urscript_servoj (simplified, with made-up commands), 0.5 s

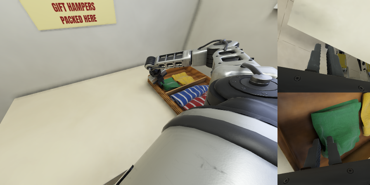R joints 75 76 -97 96 -120 90 43, 363 -527 38, -16 -49 -86, -25 -82 52, 15. L joints 116 79 -105 126 101 -96 46, 328 314 203, -1 0 -100, -3 -100 0, 14. Torso joints 395. Base. Head -43 46. Camera 99 -55 470, 51 -48 -72, -68 -73 0
right: servoj([1.3057, 1.3179, -1.6930, 1.6723, -2.0908, 1.5690, 0.7578])
right: rq_move(221)
left: servoj([2.0241, 1.3763, -1.8252, 2.2036, 1.7544, -1.6801, 0.7943])
left: rq_move(224)
set_torso([0.395])
set_base([0.000, 0.000, 0.0000])
set_head([-0.7508, 0.7980])

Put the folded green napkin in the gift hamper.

right: servoj([1.3815, 1.3831, -1.6014, 1.7157, -1.9505, 1.6175, 0.6629])
